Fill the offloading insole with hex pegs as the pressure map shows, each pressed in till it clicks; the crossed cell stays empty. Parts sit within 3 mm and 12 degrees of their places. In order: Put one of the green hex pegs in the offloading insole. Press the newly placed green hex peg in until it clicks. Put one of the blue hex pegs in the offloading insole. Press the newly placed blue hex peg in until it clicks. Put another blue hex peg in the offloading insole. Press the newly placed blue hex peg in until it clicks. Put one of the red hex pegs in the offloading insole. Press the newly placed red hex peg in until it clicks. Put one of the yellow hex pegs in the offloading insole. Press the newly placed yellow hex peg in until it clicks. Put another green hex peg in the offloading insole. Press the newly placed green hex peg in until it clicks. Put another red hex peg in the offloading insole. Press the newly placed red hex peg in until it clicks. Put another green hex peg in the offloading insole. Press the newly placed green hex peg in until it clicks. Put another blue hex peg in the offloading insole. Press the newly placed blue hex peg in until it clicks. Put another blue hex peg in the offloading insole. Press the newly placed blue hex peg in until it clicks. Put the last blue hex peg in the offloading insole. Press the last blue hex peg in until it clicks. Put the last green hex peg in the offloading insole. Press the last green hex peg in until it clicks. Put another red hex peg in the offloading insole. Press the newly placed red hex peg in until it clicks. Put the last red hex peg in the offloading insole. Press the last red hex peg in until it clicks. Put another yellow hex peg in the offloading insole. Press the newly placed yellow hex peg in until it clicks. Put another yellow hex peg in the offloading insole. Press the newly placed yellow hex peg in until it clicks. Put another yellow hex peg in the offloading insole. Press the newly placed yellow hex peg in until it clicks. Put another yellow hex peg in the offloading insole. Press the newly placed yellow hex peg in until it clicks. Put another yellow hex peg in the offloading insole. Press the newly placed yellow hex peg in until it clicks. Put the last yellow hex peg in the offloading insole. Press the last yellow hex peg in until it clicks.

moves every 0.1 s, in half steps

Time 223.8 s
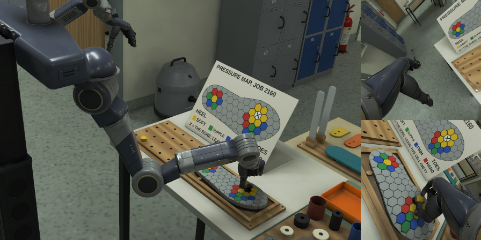C530 R566740567504600499534500594009t518530607i518562608m506545563r490543556l478542551e487713530 L450673687500600500424500435096t515512623i521394624m504394625r487393622l472396602e367666687

R496500502
hold
hold
R499506498498494501500
R499512498499490503500
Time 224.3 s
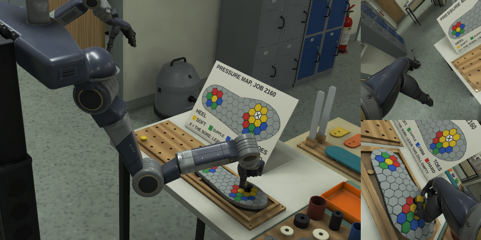C530 R566742567504600498531501595009t518530607i518562608m506545563r490543556l478542551e487713530 L450673687500600500424500435096t515512623i521394624m504394625r487393622l472396602e367666687

R499516498499492503500
R499516498
R497514499t500512493
R496510500
R497504499
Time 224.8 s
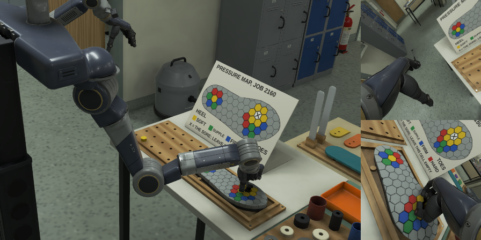C530 R565745567503600498529501596009t518530607i518562608m506545563r490543556l478542551e487713530 L450673687500600500424500435096t515512623i521394624m504394625r487393622l472396602e367666687

hold
R500502500
hold
Rt499509496i502490496
Rt500503499i501496499
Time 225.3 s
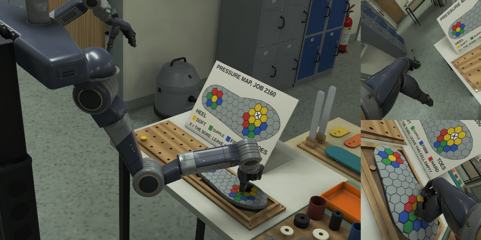C530 R566745567503600498529501596009t517530607i518562609m506545563r490543556l478542551e487713530 L450673687500600500424500435096t515512623i521394624m504394625r487393622l472396602e367666687

R498500501t500499500i500501500
R498498501t500497500i499502500
R499496498t500496500i499504500
R498488496t500495500i499505499
R497482493503500501500t499492501i499508499m500499505r500498504l500499501
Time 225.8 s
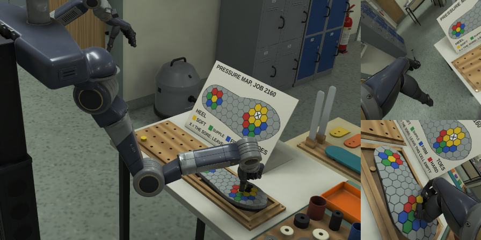C530 R565744567503600498529501596016t517525607i517567608m506545563r490543556l478542551e487713530 L450673687500600500424500435096t515512623i521394624m504394625r487393622l472396602e367666687

R493486479503500503500t499496500m500500506l501498505
R491494469503500503500m500500506r500498507l500499504
R492504475502500504500m500500506r500500504l500499503
R494510485m500499505r500500504l500500502
R497518493501500502500
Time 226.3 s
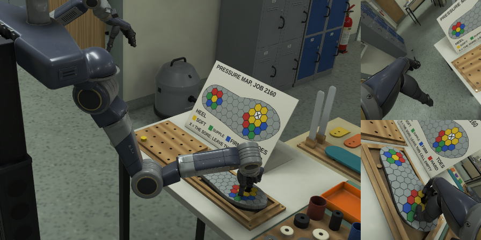C530 R564744561500600500528500596021t517522607i517572607m506544573r490541564l478540556e487713529 L450673687500600500424500435096t515512623i521394624m504394625r487393622l472396602e367666687

R498524496r500500502l500500502
R499528498i500500501m500500501r500500502
R498530496l500500502
R498526494r500499501
Ri499501503l501500501
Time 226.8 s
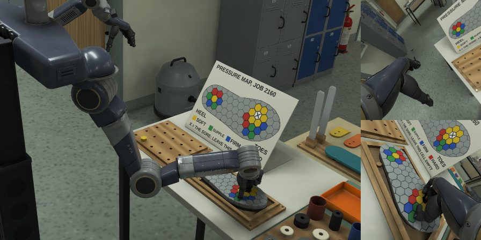C530 R564746561501600501529499596020t516523605i517571606m506544574r490540566l478540559e487713529 L449673687500600500424500435096t515512623i521394624m504394625r487393622l472396602e367666687

hold
Ri499501504
Rt500499502
R496520495
R496502495t500499502i499502504
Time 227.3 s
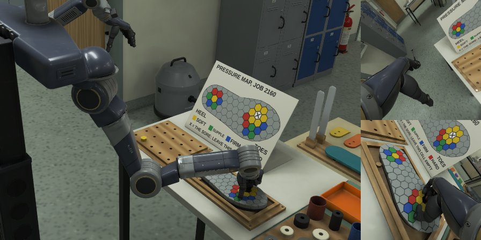C530 R564746562501600501529499596020t517522606i517571607m506544574r490540566l479540559e487713529 L450674687500600500424500435096t515512623i521394624m504394625r487393622l472396602e367666687

R495482498e501498493
R488476507
R475478519499502498500t500500499i500500499
R456482536i500499498
R440484549500502500500
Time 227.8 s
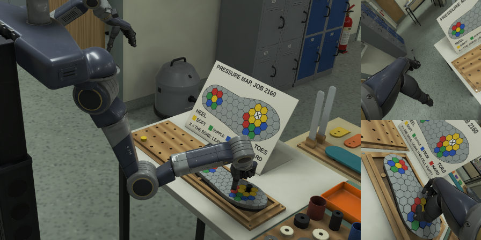C530 R557741567500600500530500595021t517522606i516572609m506544574r490540566l479540559e483715529 L450673687500600500424500435096t515512623i521394624m504394625r487393622l472396602e367666687

R429490563500504500500i500499499
R421498570
R417500572501502502500
R415498572501504502500
R417498572500504500500
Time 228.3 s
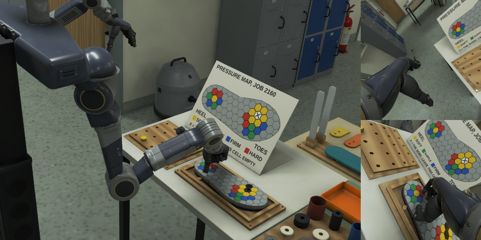C530 R535740587500600500533500594021t517522606i517572608m506544574r490540566l479540559e468721534 L450673687500600500424500435096t515512623i521394624m504394625r487393622l472396602e367666687

R417500572500504500500
R418500573
R417500572502502499500
R419500571502504499500
R419500571
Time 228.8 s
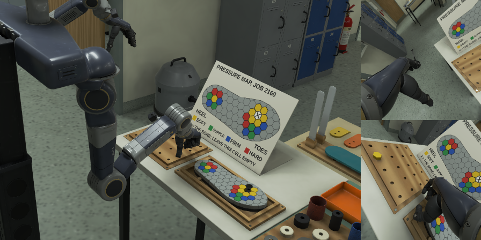C530 R512740608500600500536500593021t517522606i517572608m506544574r490540566l479540559e456723535 L450673687500600500424500435096t515512623i521394624m504394625r487393622l472396602e367666687

R417500572501504502500
R417500572
R419500571500504500500
R421500570
R425508564502504499500
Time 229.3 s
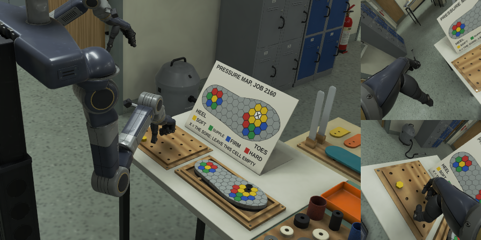C530 R490740629500600499539501592021t517522606i517572608m506544574r490540566l479540559e459722537 L450673687500600500424500435096t515512623i521394624m504394625r487393622l472396602e367666687

R433518557
R446522547e525496518
R459520532501502502500
R475516519
R485512511
